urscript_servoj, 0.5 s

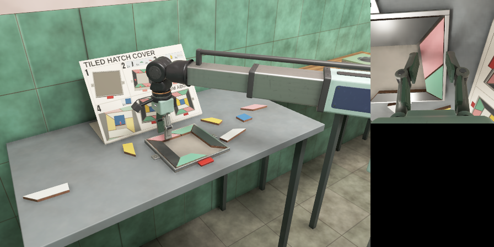R joints 55 91 165 165 0 -91 -53, 506 -646 873, 0 0 -100, -3 -100 0, 44. Torso joints 595. Base. Camera 930 160 1384, -47 -75 -47, -84 55 -3
servoj([0.9558, 1.5916, 0.165, 0.165, -0.0034, -1.5912, -0.9258])
rq_move(137)
set_torso([0.595])
set_base([0.000, 0.000, 0.0000])

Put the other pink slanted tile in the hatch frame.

servoj([1.0730, 1.6232, 0.139, 0.139, -0.0030, -1.6241, -0.2914])
rq_move(106)
